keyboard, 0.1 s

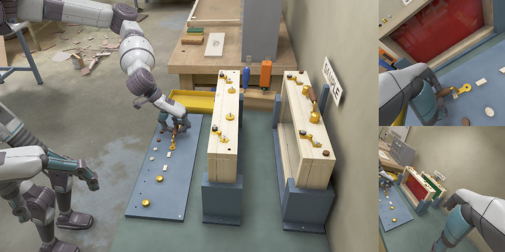R -281 437 360, 27 96 11, 90 -29 33, 119, tips 21 -14 152, 30 130 154, 6 130 155. L -103 762 937, 0 100 0, -100 0 9, 4, tips 24 -40 132, 27 -73 135, 9 -54 86. Base. Camera 783, -4 62 79, 100 6 0

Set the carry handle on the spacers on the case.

L> x4 middle 0 0 -1
